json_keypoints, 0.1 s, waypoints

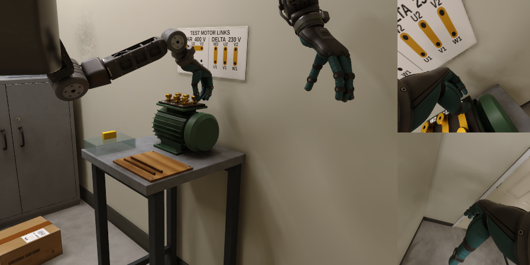R 630 -67 278, 4 3 -100, -7 -100 -3, 96, tips 15 -12 123, 21 106 124, 4 106 125, -13 107 122. L 591 440 189, 3 -7 -100, -97 -25 -1, 21, tips 15 -29 124, 21 -65 125, 4 -65 125, -12 -65 122. Base. Camera 31 -580 370, 46 85 -26, 88 -47 2
{"right": {"points": [626.1, -70.7, 397.4, 634.3, -9.5, 279.3, 626.3, -125.1, 275.8], "thumb": [14.9, -12.0, 123.1], "index": [21.1, 105.6, 124.2], "middle": [3.9, 106.3, 125.3], "ring": [-12.6, 106.7, 121.6]}, "left": {"points": [587.6, 448.7, 308.7, 570.9, 434.7, 188.9, 610.4, 445.1, 189.2], "thumb": [15.3, -28.9, 124.2], "index": [20.9, -64.6, 124.9], "middle": [4.3, -64.8, 124.9], "ring": [-12.4, -65.0, 121.7]}, "base": [0.0, 0.0, 0.000]}

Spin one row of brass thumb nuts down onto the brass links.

{"right": {"points": [624.7, -70.4, 396.8, 632.7, -9.3, 278.6, 624.7, -124.9, 275.2]}, "left": {"points": [569.7, 515.4, 308.8, 552.5, 502.2, 189.0, 592.0, 512.2, 189.2], "thumb": [15.4, -28.7, 124.3], "index": [21.0, -64.6, 124.8], "middle": [3.9, -64.7, 124.8], "ring": [-12.4, -66.0, 121.7]}, "base": [0.1, 0.0, 0.000]}
